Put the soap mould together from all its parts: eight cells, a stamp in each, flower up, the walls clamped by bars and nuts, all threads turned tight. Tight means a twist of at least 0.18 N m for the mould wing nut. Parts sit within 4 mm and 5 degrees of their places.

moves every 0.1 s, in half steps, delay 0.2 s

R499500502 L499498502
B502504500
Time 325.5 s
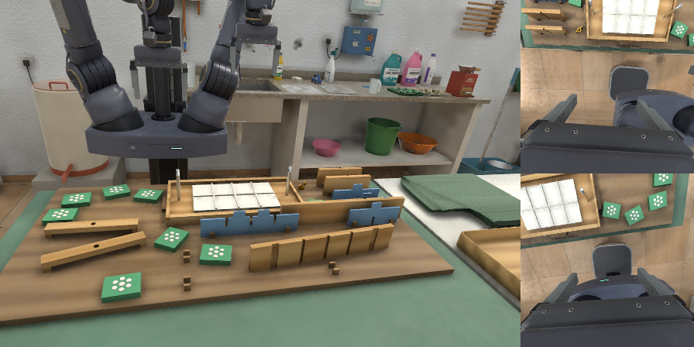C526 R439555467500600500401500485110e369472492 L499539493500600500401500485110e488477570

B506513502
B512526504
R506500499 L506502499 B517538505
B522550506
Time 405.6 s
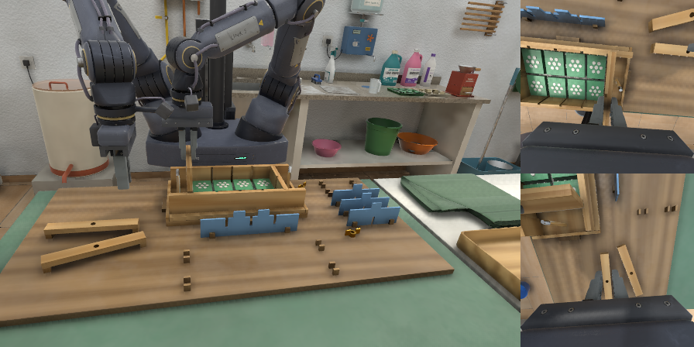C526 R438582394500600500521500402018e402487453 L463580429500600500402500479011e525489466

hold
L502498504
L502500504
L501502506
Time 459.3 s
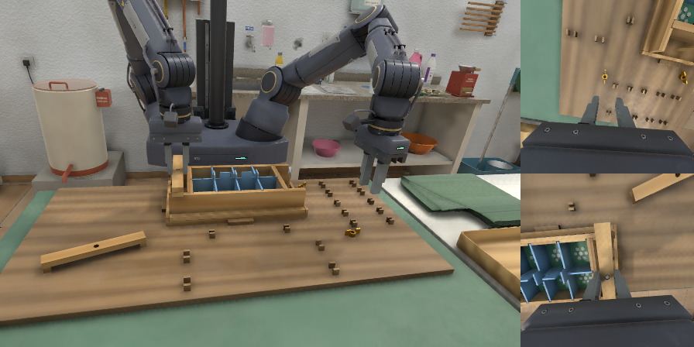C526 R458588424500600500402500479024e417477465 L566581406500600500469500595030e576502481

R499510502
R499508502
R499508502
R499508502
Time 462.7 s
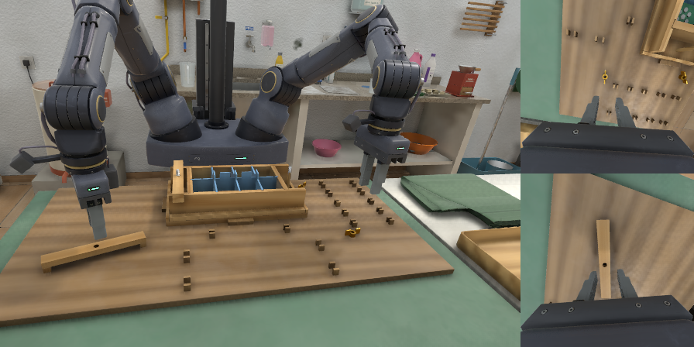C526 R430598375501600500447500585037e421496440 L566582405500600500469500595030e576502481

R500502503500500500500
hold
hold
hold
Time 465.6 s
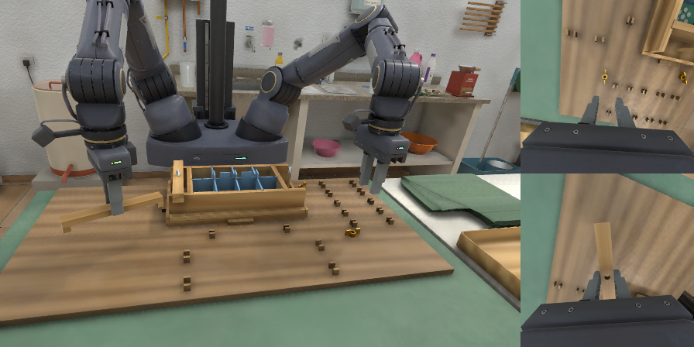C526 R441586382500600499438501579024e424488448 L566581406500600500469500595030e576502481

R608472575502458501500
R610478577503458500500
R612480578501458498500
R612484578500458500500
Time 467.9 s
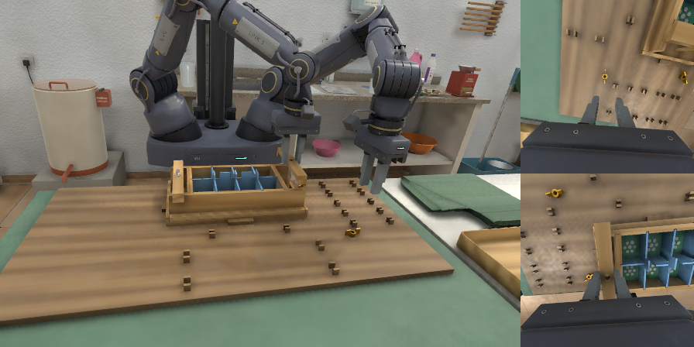C526 R527583438500600500402500480024e461488462 L567582406500600500469500595030e576502481

R497508500
R497508500
R498510503
R496510502
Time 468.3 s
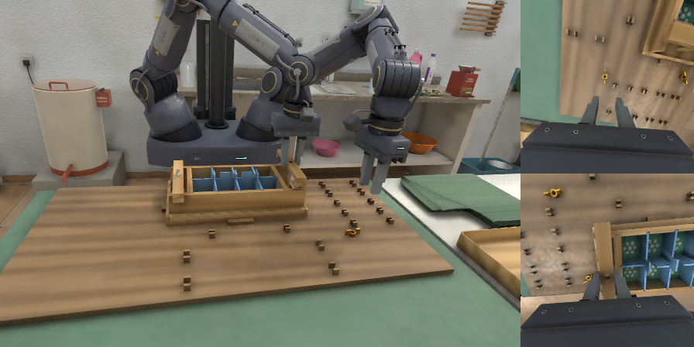C526 R526585438500600500402500480024e462489462 L567582406500600500469500595030e576502481

R497510500
R499510502
R499510502
R498508503
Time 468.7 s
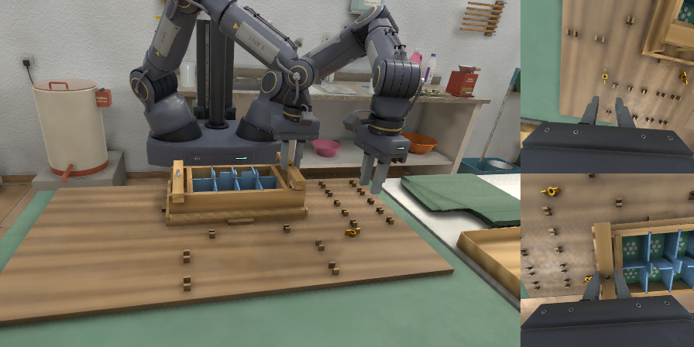C526 R526587438500600500402500480024e462489461 L567582406500600500469500595030e576502481

R496508502
R497510500
R497510500
R499510502
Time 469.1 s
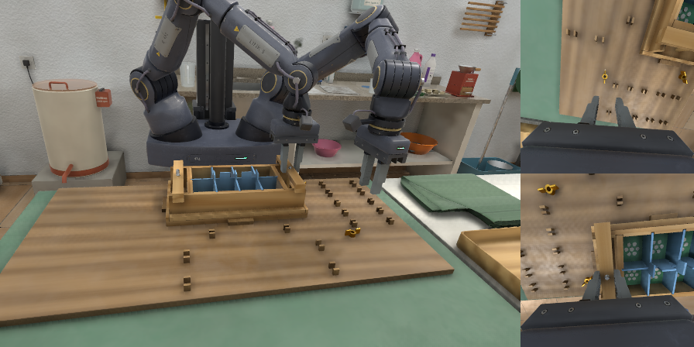C526 R526590438500600500402500480024e463490461 L567582406500600500469500595030e576502481

R499508502
R499504502
hold
hold
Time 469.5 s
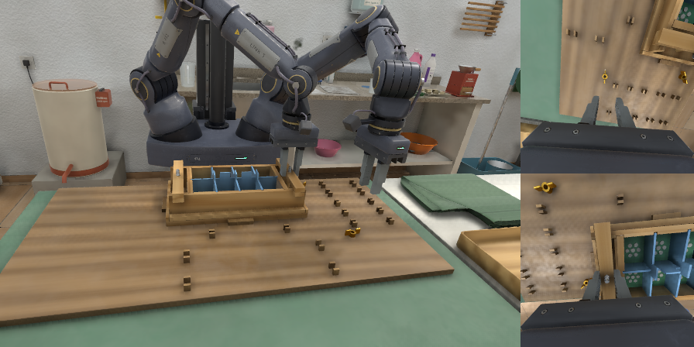C526 R526592438500600500402500480024e464491461 L567582406500600500469500595030e576502481

R498500503500500500510
hold
hold
R497500500
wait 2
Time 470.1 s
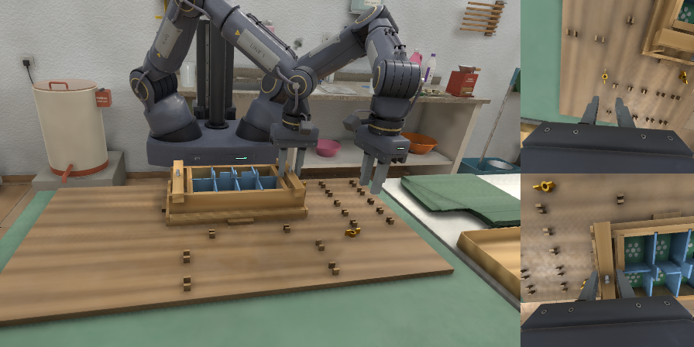C526 R526592438500600500402500480034e464491461 L567582406500600500469500595030e576502481

R499486504
R501462506500504500500
R508444516498522499500
R519442529498546499500
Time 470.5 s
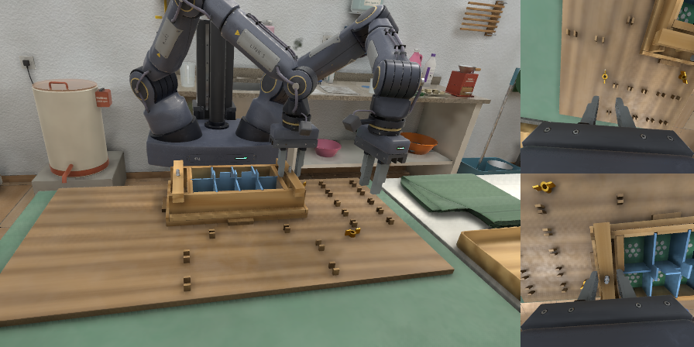C526 R526591438500600500402500480034e464491461 L567582406500600500469500595030e576502481

R529466544500566500497
R536500552500580500500
R537542555500584500500 L496508499
R538576556501584498500 L491526496
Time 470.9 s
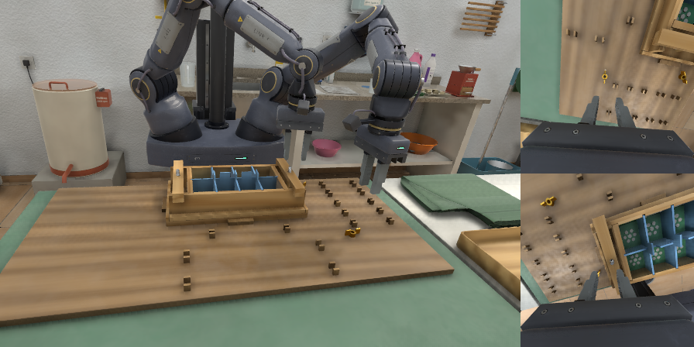C526 R531581444500600500401500515034e467487470 L567581406500600500469500595030e576502481

R529586541501568498500 L483552490
R517578528500542500500 L475578484500502500500
R506552512498518499500 L475584484
R501530506 L480568487
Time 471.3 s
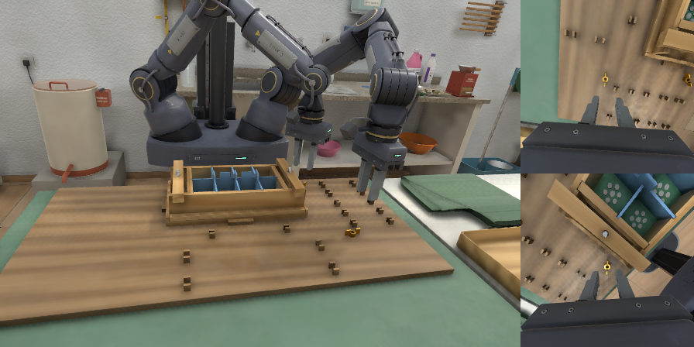C526 R538594453500600500420500560031e477492476 L565587404500600500469500595030e577505479

R499512502 L489540494
L494522498
R496502502500500500500 L497510500
hold
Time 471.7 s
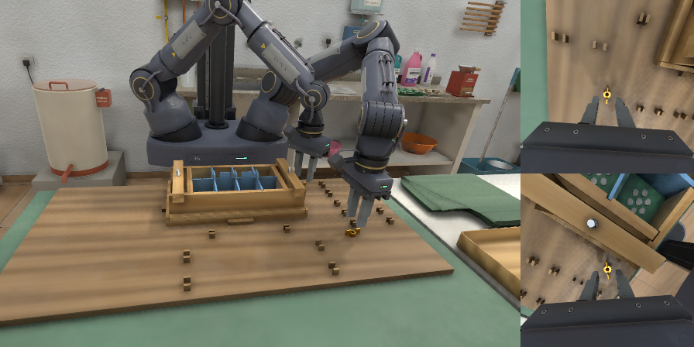C526 R539602455500600499425500566031e481495476 L561602402500600500469500595030e576512472

hold
hold
R499512502 L499510502
R497526500 L499524502
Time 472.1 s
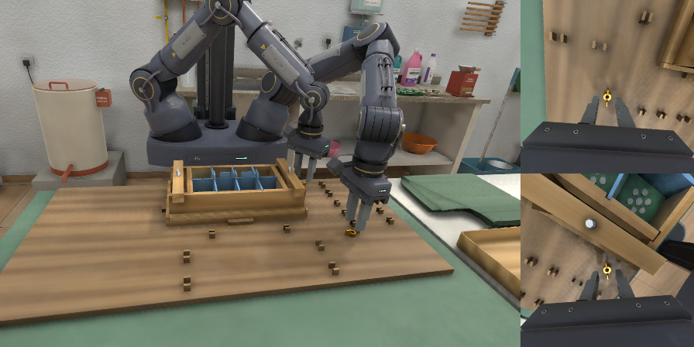C526 R539603455500600500425500566031e481496476 L561603401500600500469500595030e576512472

R497532500 L499532502
R497526500 L499526502
R498518503 L496518502
R498512503501500498470 L496510502500498500470
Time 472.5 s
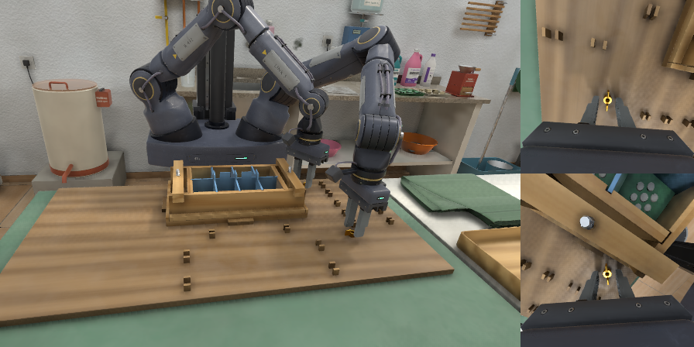C526 R539608455500600500425500566031e483498476 L562608401500600500469500595030e577514471

R499504502
L499500502
hold
L499498502
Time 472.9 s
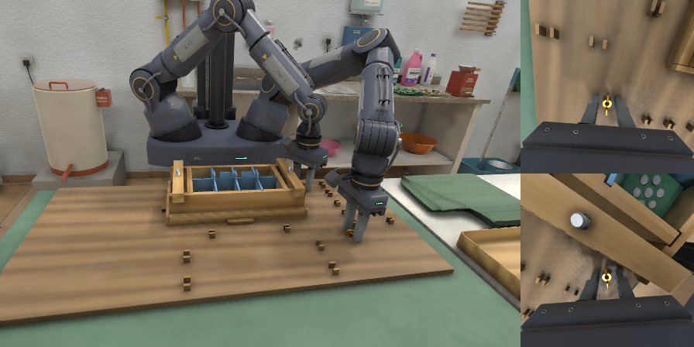C526 R539610455500600500425500566031e484499475 L561610401500600500469500595030e577515470

hold
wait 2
R497494500 L497494500
R497476500 L499474502
R497454500 L499448502e502482514
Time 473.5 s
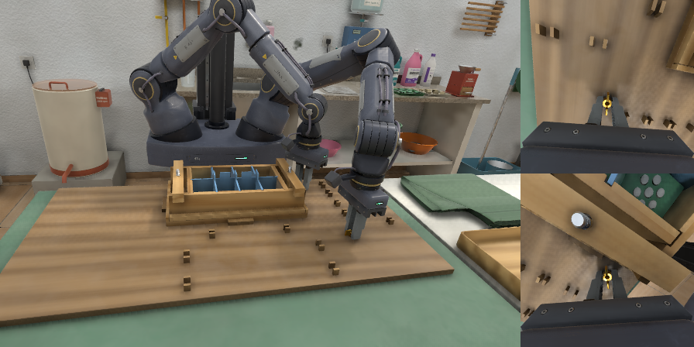C526 R539610455500600500425500566015e484499475 L562610401500600500469500595015e577515470

R498422503e471466506 L496416502
R496400502e460458507 L498394503
R481404496499496502500e454456505 L495390504500498500500
R458422486499492502500 L491402508500494500500
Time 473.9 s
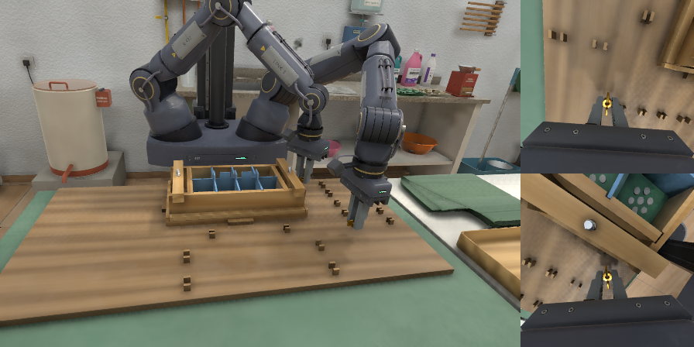C526 R539601455500600500425500566015e480495476 L562601401500600500469500595015e577511472

R426446472500484500500 L484428515500488500500
R400458461500476500500 L475450524500478500500
R383470456500472500500 L465474534500468500500
R381478456499472502500 L458488543501460498500
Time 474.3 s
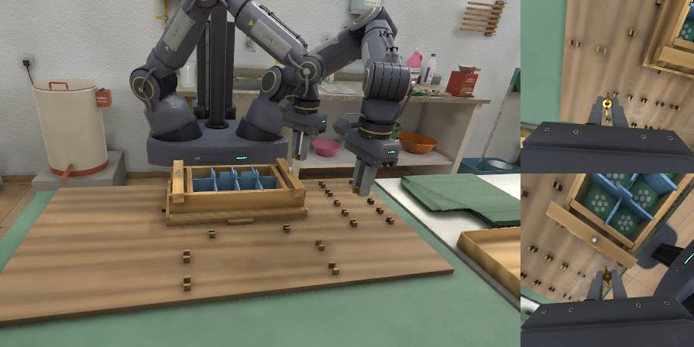C526 R531585452500600500421501562015e468485476 L560581403500600499465500593015e574502478

R379484455500472503500 L447496555500450500500
R377488454500470503500 L437500565500440500500
R376490453500470500500 L428504574500432500500
R379494455500472500500 L428506574502430501500
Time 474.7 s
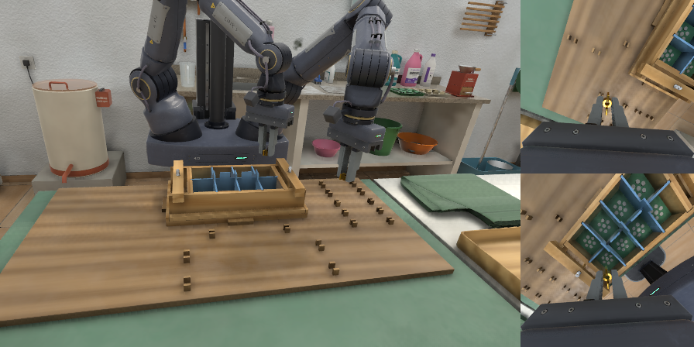C526 R508580443500600500411500545015e450477472 L552578411500600499441501580015e571495484

R379498455500472500500 L428508574502430501500
R377500454499470502500 L429510572500432503500e474472528
R383506456499472502500 L438510564500440500500e479478522
R389512458499474502500 L447512555500448500500
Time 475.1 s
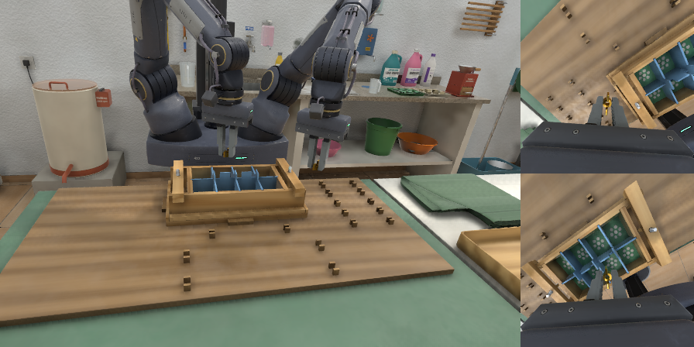C526 R483579433501600500403501525015e431474470 L538580426500600500410500543015e564486491

R414518468500480500500 L464512538500464500500
R443520480500486500500 L481512523502480501500
R474516491 L492508511502490501500
R493508500499498502500 L496506505
